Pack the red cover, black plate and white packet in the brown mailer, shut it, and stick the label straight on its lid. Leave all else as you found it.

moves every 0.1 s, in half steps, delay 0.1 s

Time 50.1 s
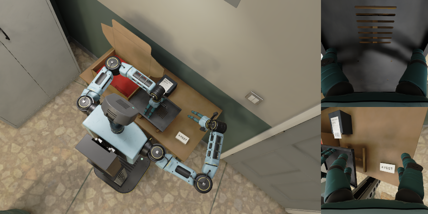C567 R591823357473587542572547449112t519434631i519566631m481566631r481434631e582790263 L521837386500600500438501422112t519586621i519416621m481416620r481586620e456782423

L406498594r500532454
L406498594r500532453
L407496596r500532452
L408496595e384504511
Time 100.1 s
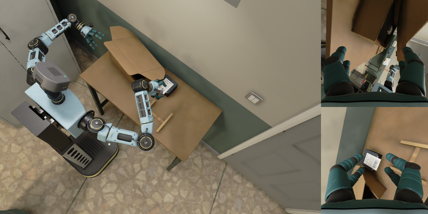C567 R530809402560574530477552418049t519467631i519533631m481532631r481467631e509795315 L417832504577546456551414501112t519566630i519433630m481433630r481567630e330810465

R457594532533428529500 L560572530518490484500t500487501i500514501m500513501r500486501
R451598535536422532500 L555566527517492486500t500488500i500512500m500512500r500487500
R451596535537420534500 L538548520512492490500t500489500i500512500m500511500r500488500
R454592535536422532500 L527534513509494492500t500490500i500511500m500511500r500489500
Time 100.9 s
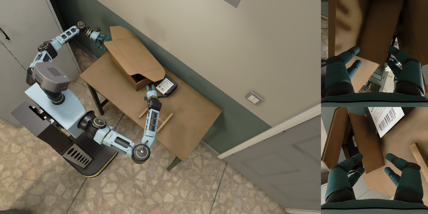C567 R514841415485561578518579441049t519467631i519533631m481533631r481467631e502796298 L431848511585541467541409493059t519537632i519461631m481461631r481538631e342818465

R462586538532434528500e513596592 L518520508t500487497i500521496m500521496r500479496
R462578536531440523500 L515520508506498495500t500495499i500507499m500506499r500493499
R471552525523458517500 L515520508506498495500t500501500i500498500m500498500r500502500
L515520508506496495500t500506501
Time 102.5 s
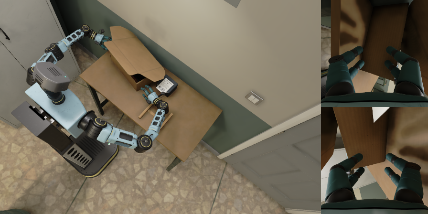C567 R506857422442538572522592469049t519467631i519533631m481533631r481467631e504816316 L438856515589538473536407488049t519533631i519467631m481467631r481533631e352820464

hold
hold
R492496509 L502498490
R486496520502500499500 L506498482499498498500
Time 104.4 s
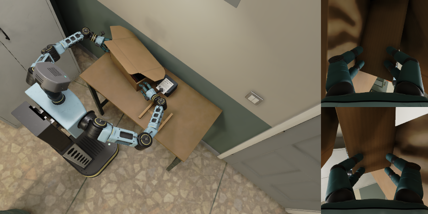C567 R502856429442537573523593471048t519468631i519533631m481533631r481469631e504817320 L440855510590537475536407491049t519533631i519467631m481467631r481531630e345823463

R485500492499494498500 L487500466503500500500
R482500489499494498500r500494501 L484500461501500502500r500505501
R481500485499494498500 L482500455501500502500r500506501e452498491
R480500483499492498500t499496501r500494501 L479500452501498502500e450496491
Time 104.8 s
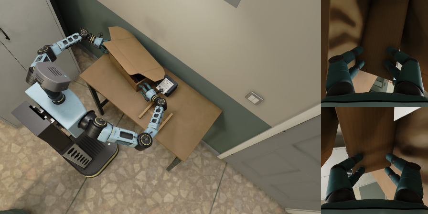C567 R502856427441537572523593471049t519468631i519533631m481533631r481468631e504817319 L437855507590537476536407491049t519533631i519467631m481467631r481531631e338824461

R480500480499492498500t499495501 L478500450r500508502e451494489
R480500480499492498500r500493501 L478500450r500509502
R480498480499492498500 L478500450503500500500r500510502
R479498481499490498500t500495501 L477500449503500500500r500511501
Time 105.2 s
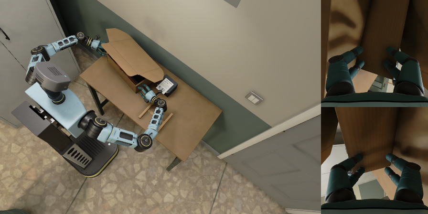C567 R500856423438537570524593472049t518468631i519533631m481533631r481468631e504816317 L433855500590537478536407492049t519533631i519467631m481467631r481529631e328823459

R480498480499490498500r500493501 L476500444502498499500r500512501
R479500479499490498500 L474500443
R479500479499490498500 L474500443501498502500r500513501
R477500480499490498500t500494500r500492501 L473500444501498502500r500514501
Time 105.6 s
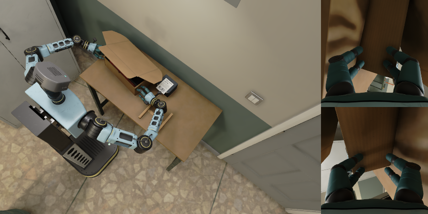C567 R499856419435537567526593473049t518468631i519533631m481533631r481468631e504815315 L428856493591537480536407492049t519533631i519467631m481467631r481529631e319821456

R477500480499488498500 L473500444501498502500r500515502
R476500478499488498500r500492501 L473500441500498500500r500516502
R477498480499490498500r500492501 L473498441r500516502
R477498480499490498500 L473498441501498502500r500517501
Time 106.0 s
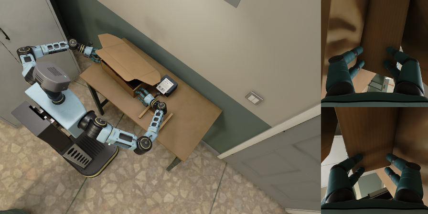C567 R497856415431537563527593475049t518467631i519533631m481533631r481468631e504815313 L422856485591537482536407493049t519533631i519467631m481467631r481530631e310816453

R477498480500490497500t500494501 L474498443501498502500r500518501
R476498478500492497500r500491501 L474500446
R473498478499492498500 L475500447r500519501
R469500477t500493501 L476500452r500520501
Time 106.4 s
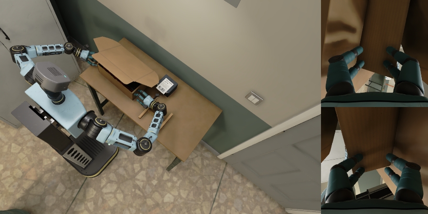C567 R495856411428537559529593476049t518468631i519533631m481533631r481468631e504814311 L417856477591537484537407494049t519533631i519467631m481467631r481530631e303810450

R466500476 L478498456r500520501
R466500476 L482498460500504500500r500521501
R466498476r500491501 L483498465
R473498481r500491501 L485498471
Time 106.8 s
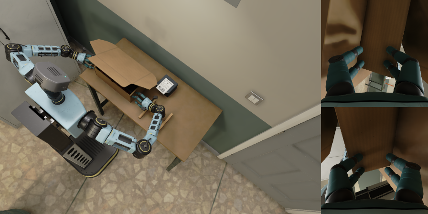C567 R491856406427537558529593477049t518467631i519533631m481533631r481467631e503811307 L412856471591537484537407494049t519533631i519467631m481467631r481530631e300804449

R480498483 L487498479503502500500r500522500
R491498487r500490501 L486498491503502500500r500523500
R504498483t501493500 L481496503
R522498476 L469496516
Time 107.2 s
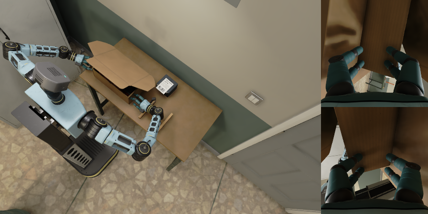C567 R489856403427537558529593476051t518466632i519533631m481533631r481466631e503809304 L410856468591537482536407493049t519533631i519467631m481467631r481534631e298800448

R535498470t500499499r500495500 L460498527r500511499
R532500475t500505499r500504499 L467498523r500493500
R517500486r500507499 Lr500484500
Rt500504500r500507499 Lr500483500
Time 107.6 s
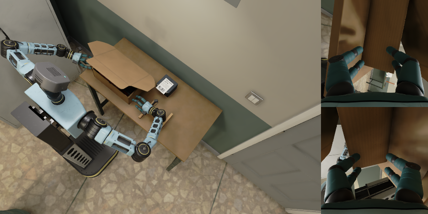C567 R494855399427538557529593476054t519462631i519533631m481533631r481459632e503808303 L404856472591537482536407493049t519533631i519467631m481467631r481550631e298795449

L497500500
Rr500503500
R497494497503500500500 Lt500507500i500493500m500493501r500504500
R491470487508506506500 Lt500519500i500481500m500482500r500517500
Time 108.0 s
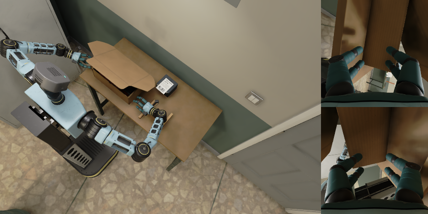C567 R494856398427538557530593476050t519466631i519533631m481533631r481466631e503808303 L404856473591537482536407493049t519533631i519467631m481467631r481534631e298794449

R481440475515510514500 Lt500524500i500476500m500476500r500523500
R474418464519514518500
R470410462520516520500
R465416472518514521500
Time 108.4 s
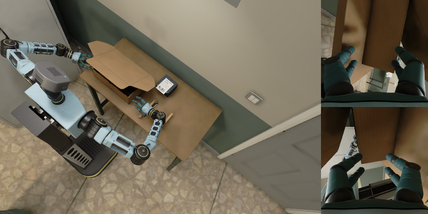C567 R492848395428530563523595481050t519466631i519533631m481533631r481467631e501802297 L404856473591537482536407493093t519556631i519446631m481446631r481554632e298795449

R458426489517512520500
R447442509514510517500
R439454524515510514500
R430462535513508512500
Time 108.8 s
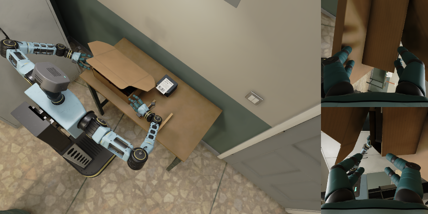C567 R485834393431516571512599489050t519466631i519533631m481533631r481467631e498791291 L404856473591537482536407493099t519558631i519443631m481442631r481557631e298795449

R428466539510508512500
R428468542509508511500
R430466542509508511500
R445462543509510508500
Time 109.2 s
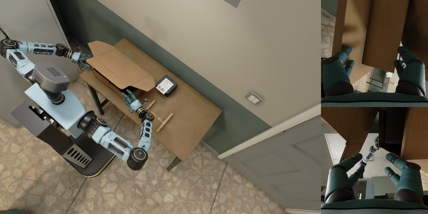C567 R473828400434506575504600496050t519466631i519533631m481533631r481467631e498791291 L404856473591537482536407493099t519558631i519443631m481442631r481557631e298795449

R467454544507512505500
R497448548504520502500
R519444552501526502500
R532444555501532502500
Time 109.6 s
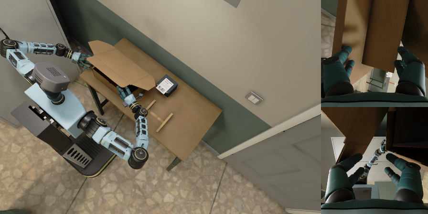C567 R467821408439501580501600500050t519466631i519533631m481533631r481467631e499794292 L404856473591537482536407493099t519558631i519443631m481442631r481557631e298795449

R537446558500536500500
R540448558497540500500
R541454560493542498500
R537460555492538497500
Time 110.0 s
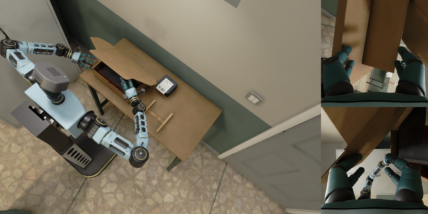C567 R473812418456501590500600499050t519466631i519533631m481533631r481467631e500795294 L404856473591537482536407493099t519558631i519443631m481442631r481557631e298795449

R533466551492534497500
R532466546493532498500t500501500 L497496500
R532468546490530498500 L487474503494502502500
R534470545486530496500 L475448508488504505500
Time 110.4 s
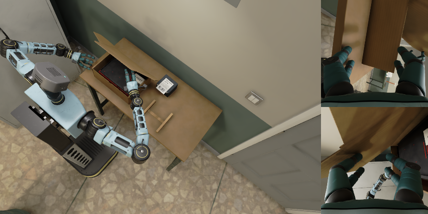C567 R479806428476506597501600494050t519467631i519533631m481533631r481467631e503796299 L404856473591537482536407493099t519558631i519443631m481442631r481557631e298794449

R538472549480530496500t499500500 L466424513484504509500
R543472555476532497500 L463410516479506510500
R545472561473532497500 L465400517475506511500
R549474566470530499500 L475394517474506512500
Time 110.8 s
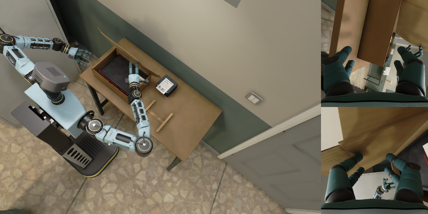C567 R486801437493516599500599484049t518467631i519533631m481533631r481467631e507790308 L399845475589539477540408500099t519558631i519443631m481442631r481557631e299781448

R551478567469528501500 L489390515474506512500
R552480569469528503500t501499501 L504386510474506512500
R551486567470526502500e499450594 L515386508472508511500
R549490569473524502500e492450594 L518384508472508511500
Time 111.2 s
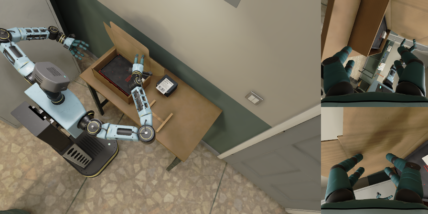C567 R496798449510534594496594466049t518467631i519533631m481533631r481467631e509783323 L396827478585542468547413512099t519558631i519443631m481442631r481557631e301768446

R548496564477520504500e488462587 L519386507472508511500
R543502558480516504500 L519384507472506511500
R539506548483512504500 L521386506472506511500e546452507
R534508542484510503500t500500499 L521384506472506511500
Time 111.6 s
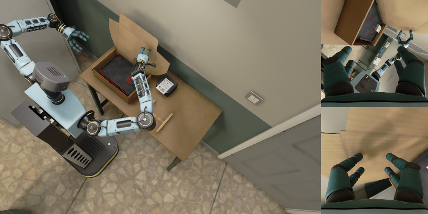C567 R504798460520548585489588453050t519467632i519533631m481533631r481467631e508776338 L399807479580542458555420524099t519558631i519443631m481442631r481557631e307761447

R529508533487508503500 L520398504477506510500
R518506521 L514434501
R504502502 L507470499493502501500
R483500478504498499500
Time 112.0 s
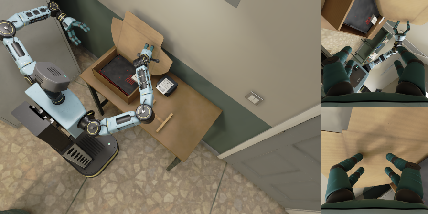C567 R509799467523556580485583446049t519467631i519533631m481533631r481467631e506774347 L402790480576541450561427533099t519558631i519443631m481442631r481557631e314753448

R468500457509494498500
R459502443510492499500
R455504436510490499500
R454506434510490499500
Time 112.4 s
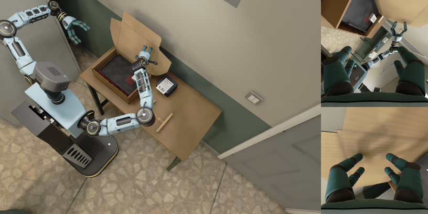C567 R505800462521553582487585449050t519467631i519533631m481533631r481467631e507775341 L402789480576540449560427533099t519558631i519443631m481442631r481557631e314754448

R452506433510490496500
R451504434510490496500
R451504434510490496500e502510438
R451504434510490499500e500514436
